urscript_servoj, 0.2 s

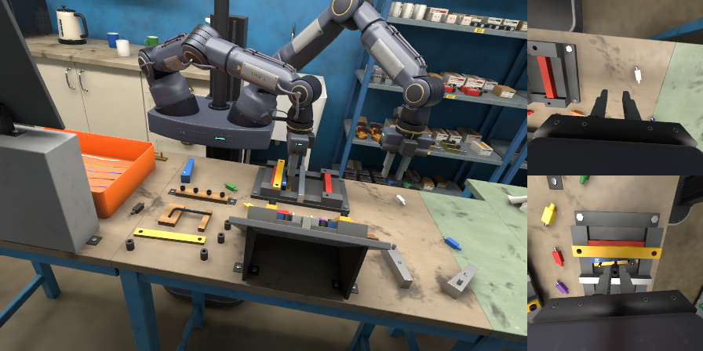R joints -49 87 28 35 -40 81 -27, 391 324 65, 0 0 -100, -99 -11 0, 14. L joints 44 29 -2 74 -14 62 -41, 390 593 101, 0 0 -100, 1 100 0, 27. Torso joints 581. Base. Camera 1128 301 487, -85 -6 -52, -13 99 10
servoj([-0.8608, 1.5124, 0.4854, 0.6169, -0.6932, 1.4106, -0.4693]) # right
rq_move(221) # right
servoj([0.7720, 0.5086, -0.0356, 1.2998, -0.2512, 1.0897, -0.7169]) # left
rq_move(193) # left
set_torso([0.581])
set_base([0.000, 0.000, 0.0000])

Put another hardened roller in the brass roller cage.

servoj([-0.8559, 1.5039, 0.4847, 0.6352, -0.6933, 1.4035, -0.4643]) # right
rq_move(254) # right
servoj([0.7707, 0.5041, -0.0358, 1.3056, -0.2516, 1.0888, -0.7154]) # left
set_base([0.000, 0.000, -0.0001])
